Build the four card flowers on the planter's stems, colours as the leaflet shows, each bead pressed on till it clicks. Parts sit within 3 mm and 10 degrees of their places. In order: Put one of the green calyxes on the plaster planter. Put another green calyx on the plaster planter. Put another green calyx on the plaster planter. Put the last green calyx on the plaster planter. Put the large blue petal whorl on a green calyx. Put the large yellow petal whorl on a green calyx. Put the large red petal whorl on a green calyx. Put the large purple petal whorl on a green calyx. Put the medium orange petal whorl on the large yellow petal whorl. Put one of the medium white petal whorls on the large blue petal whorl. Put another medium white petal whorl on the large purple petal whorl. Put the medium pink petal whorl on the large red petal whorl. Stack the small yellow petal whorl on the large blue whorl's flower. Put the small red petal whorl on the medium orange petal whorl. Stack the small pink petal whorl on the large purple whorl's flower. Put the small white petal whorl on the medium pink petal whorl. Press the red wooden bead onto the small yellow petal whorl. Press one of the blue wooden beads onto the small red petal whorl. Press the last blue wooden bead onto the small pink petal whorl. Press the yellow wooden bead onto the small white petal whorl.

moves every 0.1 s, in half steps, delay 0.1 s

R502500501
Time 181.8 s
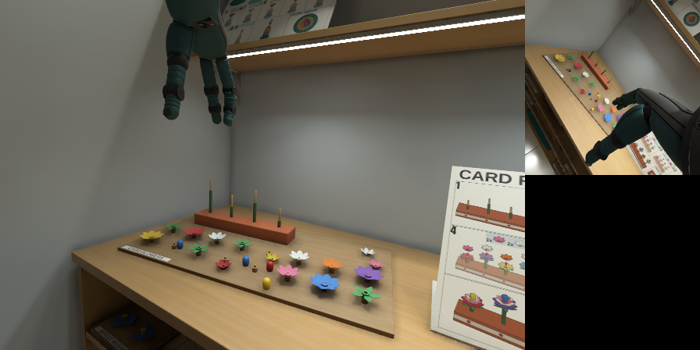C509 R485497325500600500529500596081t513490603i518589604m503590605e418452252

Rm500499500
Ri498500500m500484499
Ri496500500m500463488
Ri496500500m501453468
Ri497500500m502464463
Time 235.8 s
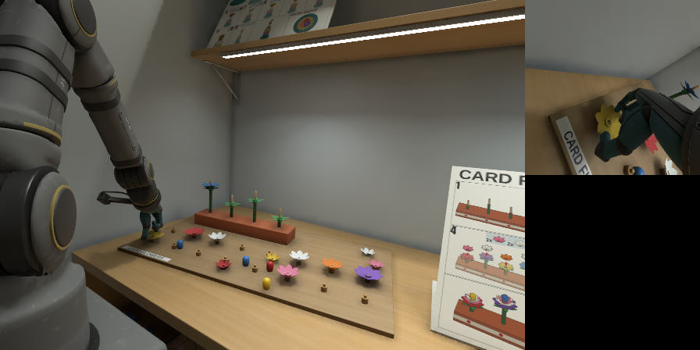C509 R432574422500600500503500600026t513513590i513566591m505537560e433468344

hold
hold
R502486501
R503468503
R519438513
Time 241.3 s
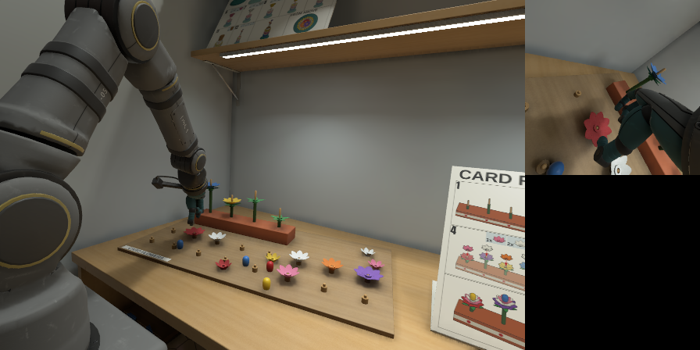C509 R458566432500600500503500600035t513507593i513571594m505536563e453469346

hold
hold
R503516499
R503532499
R503542499
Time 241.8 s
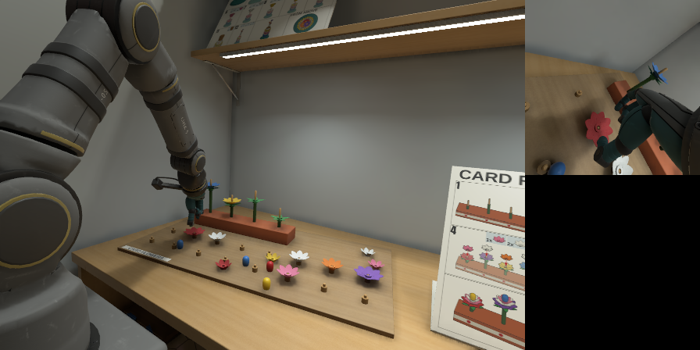C509 R458567432500600500503500600035t513507593i513571594m505536563e453470346

R500538500
R500524500
hold
hold
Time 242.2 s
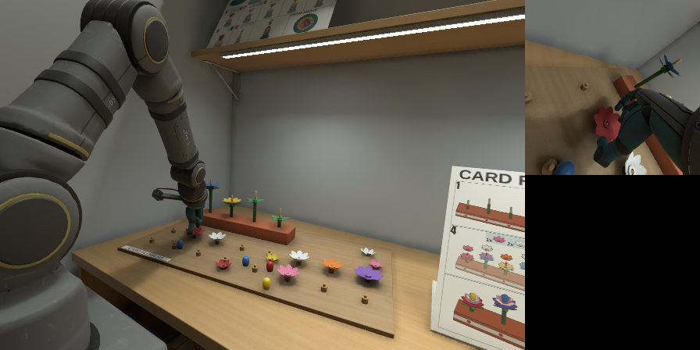C509 R458573432500600500503500600035t513507593i513571594m505536563e455472350

Rt500502499i500497498
Rt500506498i500495498
hold
Ri500496499
Ri501495499
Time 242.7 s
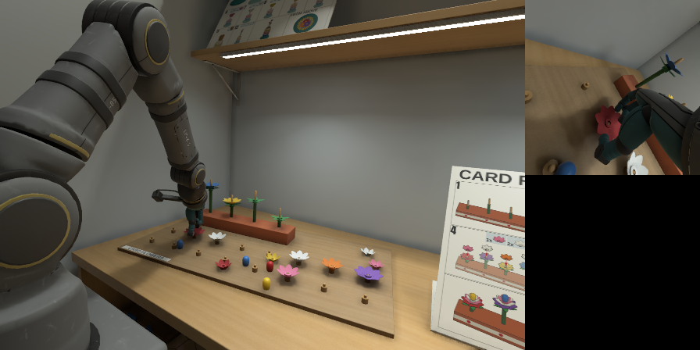C509 R458574432500600500503500600028t513511591i513567592m505536563e455472350

Ri501495500
Rt500503500i500498500m500500499
Rt501504499i500498499m500500498
Ri500498499m500500497
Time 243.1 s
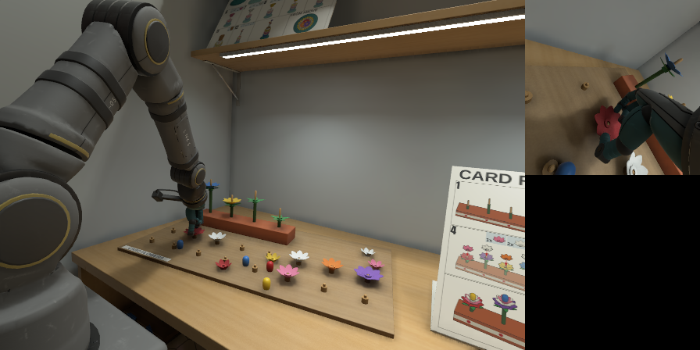C509 R458574432500600500503500600026t513512591i513565592m505536562e455472350

Rm500500497
Rm500500497
hold
hold
R502484501
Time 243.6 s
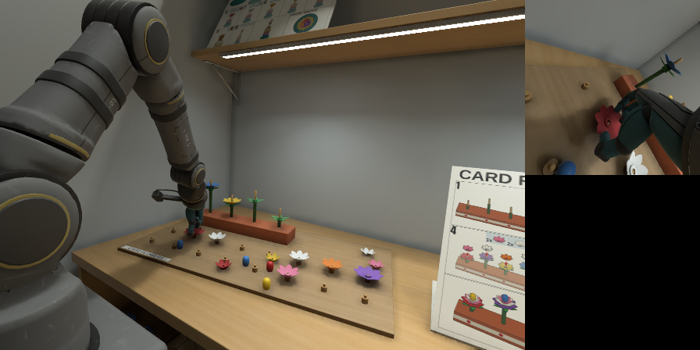C509 R458574432500600500503500600026t513513591i513566591m505537558e455472350

R506464502500502500500
R522432503500514500500
R545410505501528498500
R570400505500538500500
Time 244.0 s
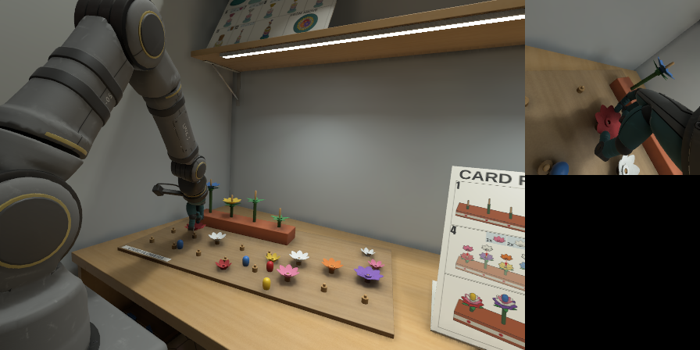C509 R459569432500600499505501600025t514513591i513566592m505537558e454470347

R589404507500540500500
R601414509500542500500
R607422509500542500500
R613432510500542500500
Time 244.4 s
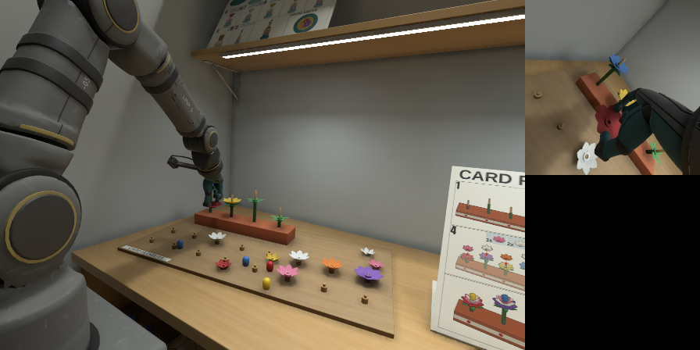C509 R472552433499600500528500596025t514513591i513566592m505537558e448467342

R619442510500540500500
R625458511499540497500
R627472511501540498500
R625498511501542498500
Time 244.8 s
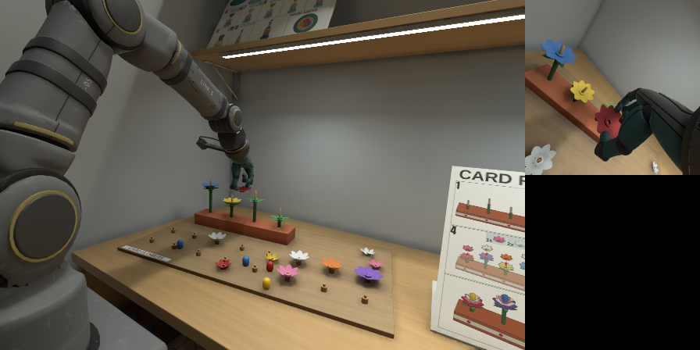C509 R492541435499600500551501586025t514513591i513566592m505537558e449468345

R621522509501540498500
R597538507500534500500
R568540506500524500500
R533528503501514498500
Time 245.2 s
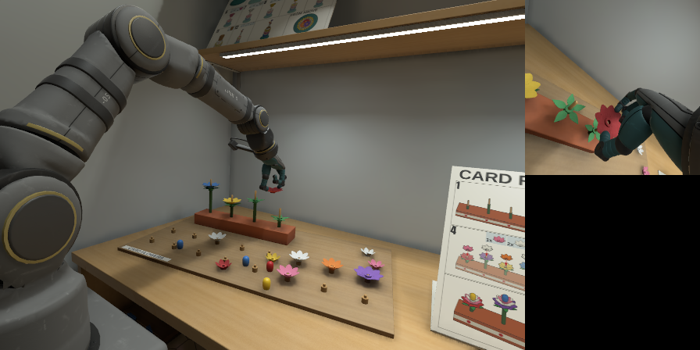C509 R513543437500600499570501572025t514513591i513566592m505537558e454476354

R515512501501506498500
hold
hold
hold
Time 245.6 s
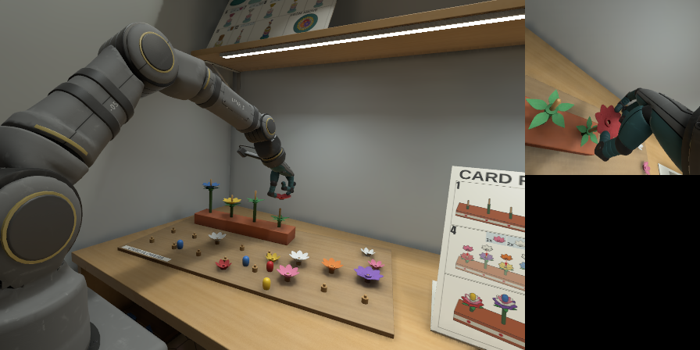C509 R517547438500600499574500567025t514513591i513566592m505537558e455478357

R497514497504498501500
R496528494505498504500
R497538495505498504500
R501538498
R500540500
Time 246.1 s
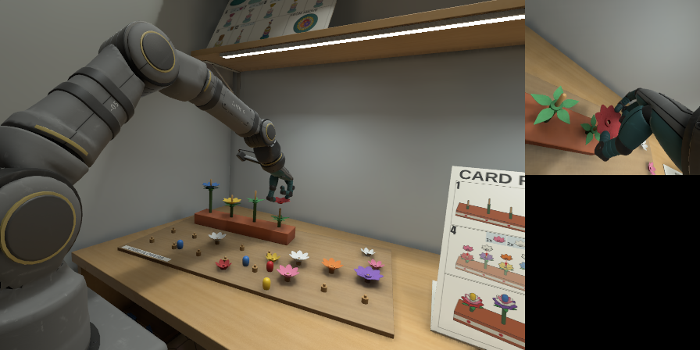C509 R517550437499600502573500568025t514513591i513566592m505537558e456478357

R500538500
R501538498
R501532498t500502500
R501520498t500500501i500499500m500500501
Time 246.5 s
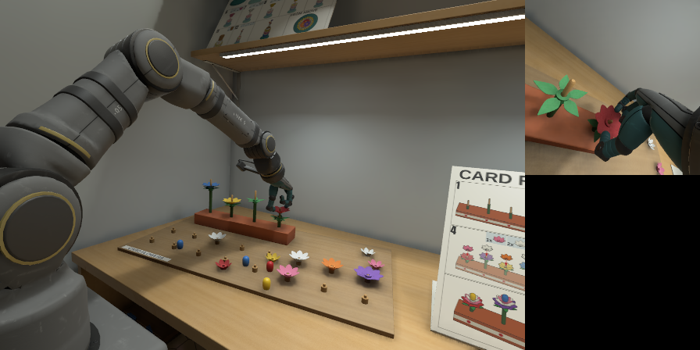C509 R517557437498600502573500568025t513513591i513566592m505537558e457480358

Rt501496501i500502501m500500503
Rt501494502i500505502m500500504
Rt501494502i500506502
Rt499496501m500500502
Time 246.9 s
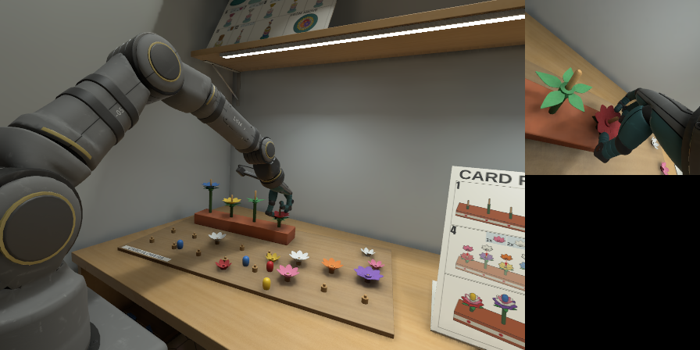C509 R517560437498600502573500568029t514510592i513568593m505536560e457481359

hold
hold
R500476500t499500500
R504456495
